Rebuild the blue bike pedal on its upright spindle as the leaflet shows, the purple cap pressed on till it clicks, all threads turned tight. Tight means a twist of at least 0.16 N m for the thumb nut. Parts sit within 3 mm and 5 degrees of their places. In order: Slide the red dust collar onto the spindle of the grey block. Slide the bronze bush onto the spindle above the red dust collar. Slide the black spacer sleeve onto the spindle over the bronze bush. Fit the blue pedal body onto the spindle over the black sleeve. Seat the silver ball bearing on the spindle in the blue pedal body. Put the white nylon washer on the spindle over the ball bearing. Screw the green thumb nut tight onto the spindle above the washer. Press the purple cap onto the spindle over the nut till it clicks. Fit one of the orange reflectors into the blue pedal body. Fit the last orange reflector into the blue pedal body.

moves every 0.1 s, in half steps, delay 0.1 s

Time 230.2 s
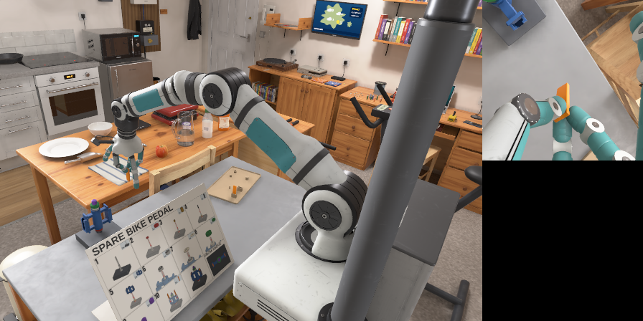C528 R407655507487598517562494578004t500492647i589471645m506508648r494508647l411471645e494559441

hold
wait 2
R506498501t500508496m495495497r507493495
R506498503
R506498503
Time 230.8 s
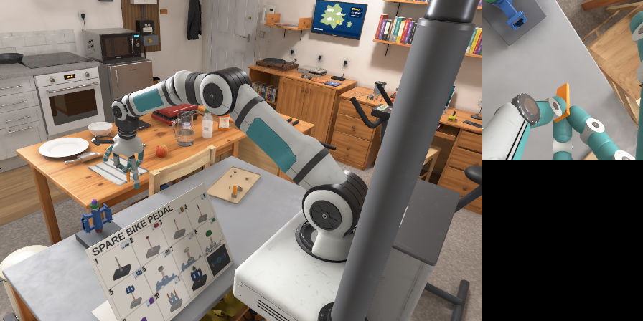C528 R407655507487598517562495578004t500492647i589471645m507509648r494509647l411471645e494558441

hold
hold
hold
B500503500
B500512500
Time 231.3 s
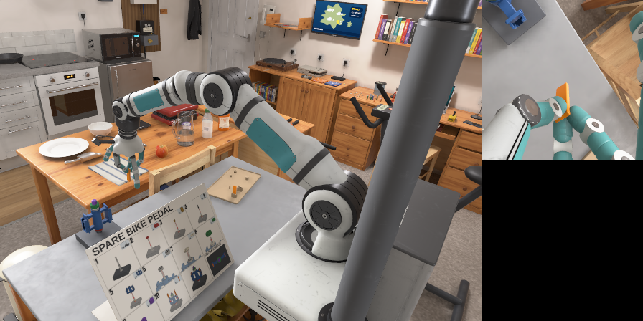C528 R408655507487598517562495578004t500492647i589471645m507509648r494509647l411471645e494558441

B501526500
B502540500
B502550500
B502556500
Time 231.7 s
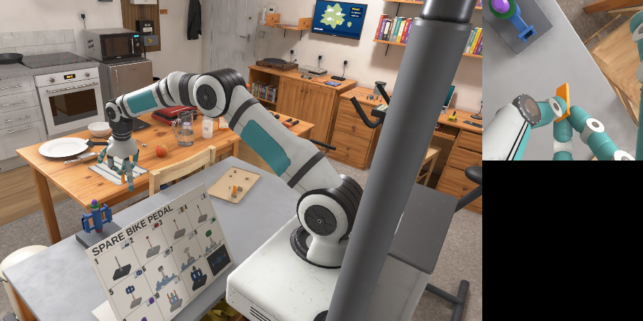C528 R404655503487598517562495578004t500492647i589471645m507509648r494509647l411471645e488558434

B502558500
B502555500
B502549500
B501539500
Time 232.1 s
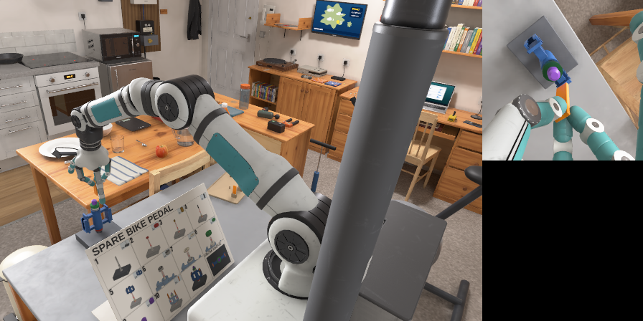C528 R385655481487598517562494578004t500492647i589471645m507509648r494509647l411471645e472558415

B501526500
B500512500
hold
hold
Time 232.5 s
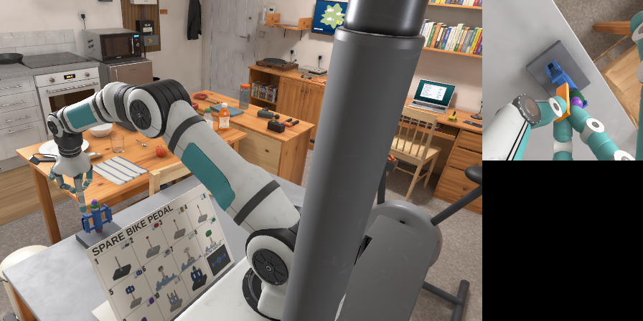C528 R377655471487598517562494578004t500492647i589471645m507509648r494509647l411471645e464558406

hold
hold
hold
hold
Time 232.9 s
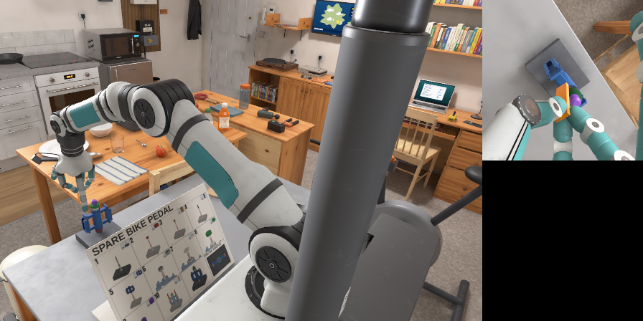C528 R378655472487598517562495578004t500492647i589471645m507509648r494509647l411471645e464558406

hold
hold
R506522503
R506548505
